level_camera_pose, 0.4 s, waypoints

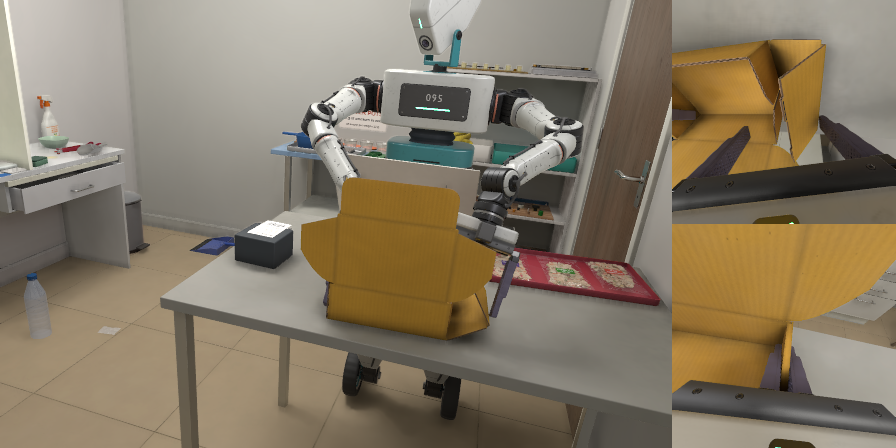R 22 500 921, -18 70 -69, -97 -3 23, 10. L 282 453 868, -30 86 -42, 95 21 -24, 128. Base. Camera 531, 2 33 94, 100 -6 0
R505625480482570431403497523010 L570613467470586458595521476128 B500500500

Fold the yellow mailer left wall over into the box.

R506629482482571432403497523008 L577620466464585462593528475128 B500500499
